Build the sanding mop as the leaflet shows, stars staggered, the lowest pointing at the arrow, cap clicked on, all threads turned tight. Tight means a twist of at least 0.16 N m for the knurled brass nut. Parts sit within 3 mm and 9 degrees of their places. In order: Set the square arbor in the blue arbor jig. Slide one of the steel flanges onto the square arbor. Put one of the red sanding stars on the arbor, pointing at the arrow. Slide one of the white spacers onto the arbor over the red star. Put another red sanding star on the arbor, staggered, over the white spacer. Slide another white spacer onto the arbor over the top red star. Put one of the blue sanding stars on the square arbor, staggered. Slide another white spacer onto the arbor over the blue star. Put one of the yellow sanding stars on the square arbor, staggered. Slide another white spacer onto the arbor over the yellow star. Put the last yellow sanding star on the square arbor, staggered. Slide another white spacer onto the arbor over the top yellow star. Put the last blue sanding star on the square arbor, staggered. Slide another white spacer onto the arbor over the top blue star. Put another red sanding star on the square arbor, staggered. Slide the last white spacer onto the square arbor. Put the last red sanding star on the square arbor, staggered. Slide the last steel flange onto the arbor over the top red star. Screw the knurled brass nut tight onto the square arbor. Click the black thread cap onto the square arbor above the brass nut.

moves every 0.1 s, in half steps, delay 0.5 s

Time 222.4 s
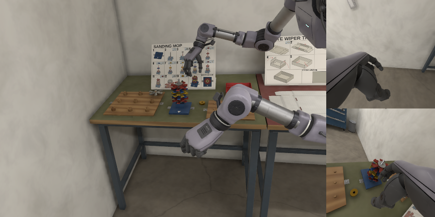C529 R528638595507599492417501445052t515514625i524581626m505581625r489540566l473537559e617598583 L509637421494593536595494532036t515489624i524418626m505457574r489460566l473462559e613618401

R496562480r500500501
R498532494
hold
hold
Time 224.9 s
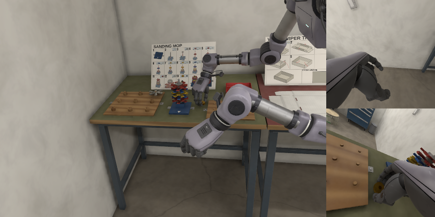C529 R534678581500600500433500426031t515524625i522569626m505571625r489540566l473537560e617610565 L509637421494593535595494532036t515489624i524418626m505457574r489460566l473462559e613618401

R500490500i499489497m500492497r500500497l500500497
R498474501r500500497
R498450501500498500500i499489497m500491497r500500497l500500498
R494424501t502520494r500500497l500500498
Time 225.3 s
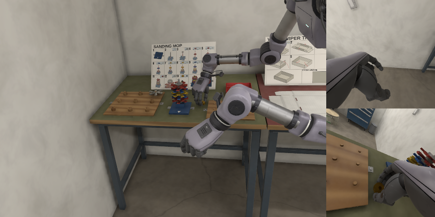C529 R534678581500600500433500426029t515524625i522567626m505568626r489540566l473537560e617610565 L509637421494593535595494532036t515489624i524418626m505457574r489460566l473462559e613618401

R491398500500496500500t502522493i499488496m500490496r500500497l500500498
R487378499500494500500r500501497l500500498
R479366496499490498500r500501497l500501498
R467364495499484498500i499488497l500501498
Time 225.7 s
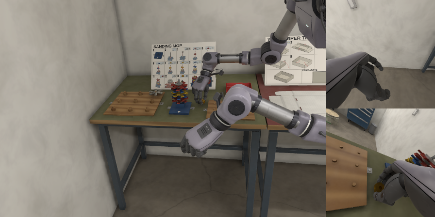C529 R534674581500600500433500426026t515526624i522567626m505568625r489540562l473537557e618610565 L509637421494593535595494532036t515489624i524418626m505457574r489460566l473462559e613618401

R452380490499478498500
R433396487500470500500r500501499l500501498
R417426484497462499500
R408456483497456499500
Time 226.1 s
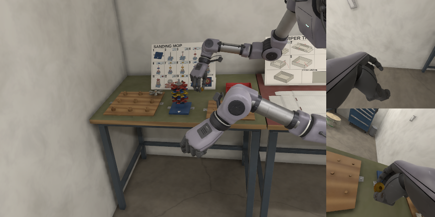C529 R532652581500600501436500424026t515526624i522566625m505568625r488541558l473538554e621607571 L510637421494593535595494532036t515489624i524418626m505457574r489460566l473462559e613618401

R411478482500458500500
R427492484502466499500
R453508488502476499500
R473524494500486500500
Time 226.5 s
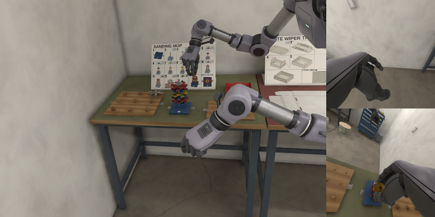C529 R522629579500600501450501414026t515527624i522566626m505568625r488542556l473539552e607602574 L510637421494593535595494532036t515489624i524418626m505457574r489460566l473462559e613618401

R488530498500494500500t504522494r500501500l500501499
hold
hold
R500500500503500501500
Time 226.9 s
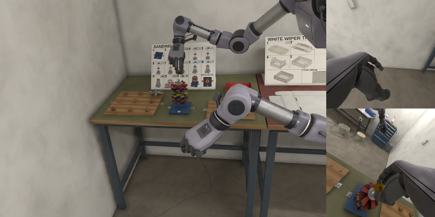C529 R505626576500600500475500403026t515527624i522566626m505568625r488542556l472539551e580592565 L509637421494593535595495532036t515489624i524418626m505457574r489460566l473462559e613618402

hold
hold
R501508502
R503516503
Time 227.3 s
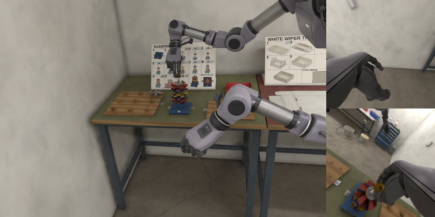C529 R503630575500600500479500402026t516526624i522567626m505568625r488543556l472540550e574588562 L509637421494593535595494532036t515489624i524418626m505457574r489460566l473462559e613618401

R503518501
R500514500
R498510501
R500510500t501522493
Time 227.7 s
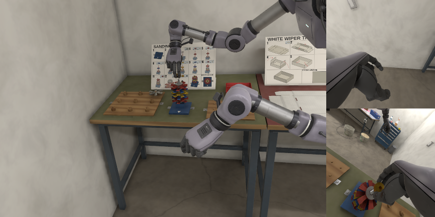C529 R503630575500600501479501402026t516527625i522567626m505568625r488543556l472540550e574588562 L509637421494593535595494532036t515489624i524418626m505457574r489460566l473462559e613618401

R500506500
hold
hold
hold
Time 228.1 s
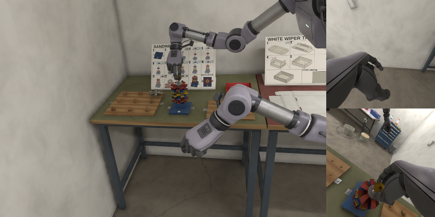C529 R503633575500600501479501402026t516527625i522567626m505568625r488543556l472540550e575589562 L509637421494593535595494532036t515489624i524418626m505457574r489460566l473462559e613618401

hold
hold
R499500498
hold
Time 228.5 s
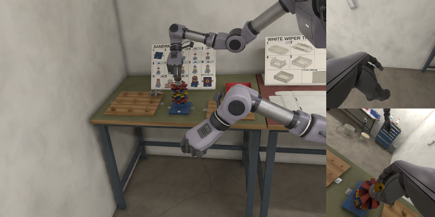C529 R503635575500600501479501402026t515527624i522567626m505568625r488543556l472540550e575589562 L509637421494593535595494532036t515489624i524418626m505457574r489460566l473462559e613618401

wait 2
R498508501
R500518500
R500522500
R500518500498506501500
R498510501500546500500
R500506500500588500500
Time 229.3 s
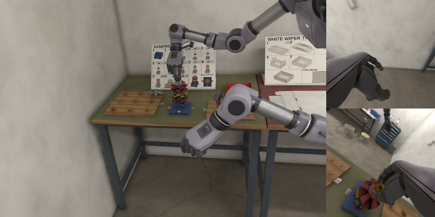C529 R503635575500600501479501402026t515527624i522566626m505568625r488543556l472540550e575589562 L509637421494593535595494532036t515489624i524418626m505457574r489460566l473462559e613618401

R506506498500610500500t504521493
R503506497501616502500
R499506498501618502500
R499506498501620502500
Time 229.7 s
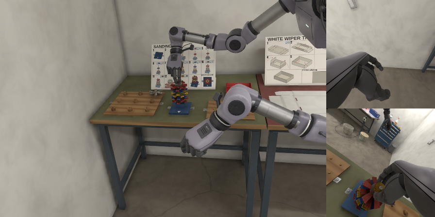C529 R503638575500600500475500403025t514527624i522566626m505568625r488543556l472540550e575589561 L509636421494593535595494532036t515489624i524418626m505457574r489460566l473462559e613618401

R502504499501616502500
R501504497501618502500
R500504500500618500500
R500504500502616499500
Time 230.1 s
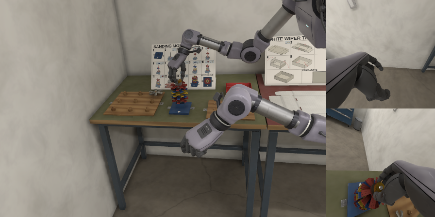C529 R502638575501600501415501448026t515526624i522566626m505568625r488543556l472540550e592603559 L509637421494593536595494532036t515489624i524418626m505457574r489460566l473462559e613618401

R498504501502618499500
R500504500502618499500
R500504500502620499500
R501504502504620498500
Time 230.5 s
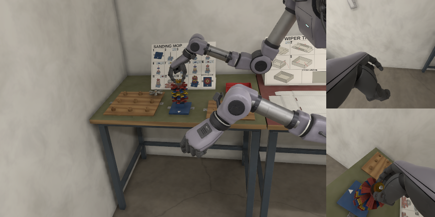C529 R502638575500600499404500528025t516526624i522566626m505568625r488543556l472540550e598612542 L509637421494593535595494532036t515489624i524418626m505457574r489460566l473462559e613618401

R501502502503618497500
R501502502501616497500
R503502501500618500500
R503502501500610500500
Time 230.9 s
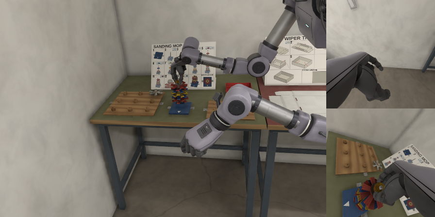C529 R502638575499600499455501589025t516526624i522566626m505567624r488543556l472540550e590609528 L509637421494593535595494532036t515489624i524418626m505457574r489460566l473462559e613618402

R503502501501572497500
hold
R504502498499506498500
hold
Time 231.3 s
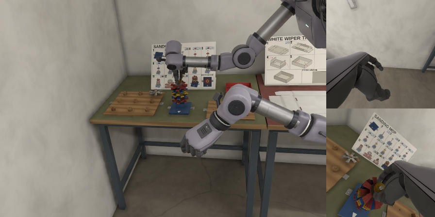C529 R502639576499600500535500594025t516526624i522566626m505568624r488543556l472540550e573598527 L509637421494593535595494532036t515489624i524418626m505457574r489460566l473462559e613618402

hold
R502500499500498500500t501516496i499491498m500493498
R502500499500496500500t500506499i500497499m500498499
R502500499500494500500t500499500i500501500m500500499
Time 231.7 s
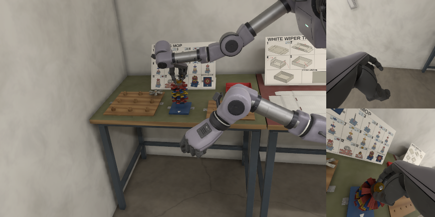C529 R502639576500600501570499571025t516526624i522566626m505568624r488543556l472540550e561584532 L509637421494593535595494532036t515489624i524418626m505457574r489460566l473462559e613618401

R502500499498494501500m500501500
R502500499500494500500
R500500500500484500500t500500499i500501500m500501500
R497500499500444500500t500498500i500503500m500503500
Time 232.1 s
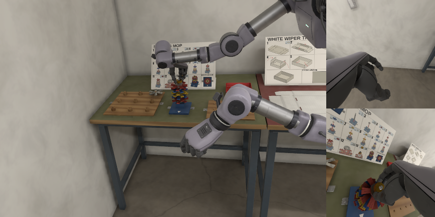C529 R502638576500600501570500572026t516526624i522567626m505568625r488543556l472540550e561585532 L509637421494593535595494532036t515489624i524418626m505457574r489460566l473462559e613618401

R499502498500404500500t499494500i501509500m500508500r500499503l500499503
R503504497499380498500t499494500i501507499m500508500r500499505l500499504
R503500497500376500500m500504500r500499505l500499504
R500498500501374502500t500499500i500501500m500499500r500499505l500499505
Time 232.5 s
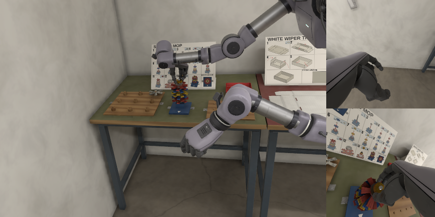C529 R502638576500600500566500575030t516524624i522568626m505569625r488543556l472540550e563586531 L509637421494593535595494532036t515489624i524418626m505457574r489460566l473462559e613618401

R503500501501376502500i500500501r500499504l500499504
R503500501501374502500i500499500r500499504l500499504
R502498499501376502500i500499500
R500498500501374502500
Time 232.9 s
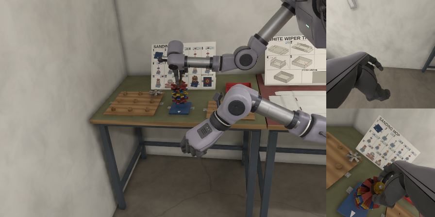C529 R502639575501600499505501600043t515519624i523576625m505577625r488542560l473539554e575599527 L510637421494593535595494532036t515489624i524418626m505457574r489460566l473462559e613618401

R500498500498376501500
R501498502498376501500
R501496502496374502500
R501498502496374500500
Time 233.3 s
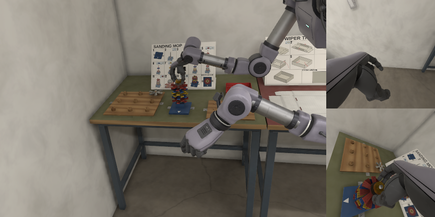C529 R502639575501600500427501568042t515518624i523575625m505575625r489541565l473538559e592610529 L510637421494593536595494532036t515489624i524418626m505457574r489460566l473462559e613618401

R501498502496374500500
R499498503496374500500
R499496503497378499500
R501496502497390499500
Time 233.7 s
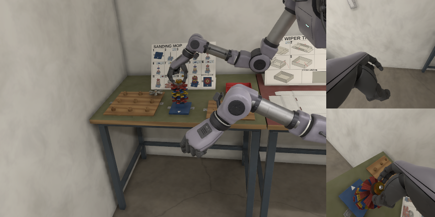C529 R503639575501600502401501488042t515518624i523575625m505575625r489541566l473538559e598611546 L510637421494593536595494532036t515489624i524418626m505457574r489460566l473462559e613618401

R500496500497402499500
R502498499497418499500
R499496498499452498500
hold
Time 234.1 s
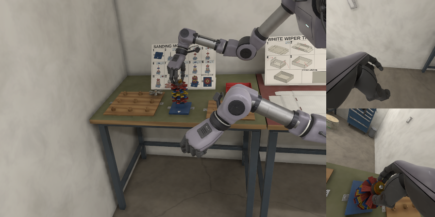C529 R503639575500600501447501415042t515518624i523575625m505575625r489541566l473538559e587600561 L510637421494593535595494532036t515489624i524418626m505457574r489460566l473462559e613618401

hold
R502498499500500500500
R500498500
hold
